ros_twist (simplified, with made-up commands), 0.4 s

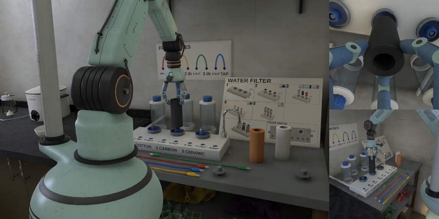R 488 226 202, 1 0 -100, 0 100 0, 46, tips 0 -31 146, 27 16 146, -27 15 146. Base. Camera -372 -605 495, 66 70 -27, 71 -70 -6

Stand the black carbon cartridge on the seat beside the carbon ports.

twist: {linear: {x: -0.003, y: 0.002, z: -0.011}, angular: {x: 0.00, y: 0.00, z: 0.00}}
gripper: {position: 0.032}
thumb: {thumb_x: 0.000, thumb_y: 0.000, thumb_z: 0.000}
index: {index_x: 0.000, index_y: 0.000, index_z: 0.000}
middle: {middle_x: 0.000, middle_y: 0.000, middle_z: 0.000}
cmd_vel: {linear: {x: 0.000, y: 0.000}, angular: {z: 0.000}}
